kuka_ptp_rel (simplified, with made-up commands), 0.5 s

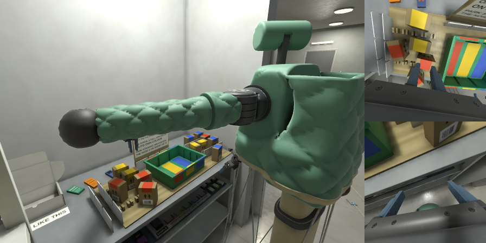R joints -31 11 -27 135 -21 -71 28, 382 -97 38, 57 0 -82, 0 -100 0, 110. L joints 89 79 -103 116 84 -78 44, 620 496 280, 0 0 -100, 10 -100 0, 26. Torso joints 863. Base. Camera -340 812 769, 78 -55 -31, -58 -81 -1

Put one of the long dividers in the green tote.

R: PTP_REL {A1 0.06, A2 0.02, A3 0.06, A4 -0.04, A5 0.12, A6 -0.03, A7 -0.02}
L: PTP_REL {A1 -5.38, A2 7.27, A3 -0.74, A4 -3.46, A5 -1.97, A6 6.20, A7 -9.12}
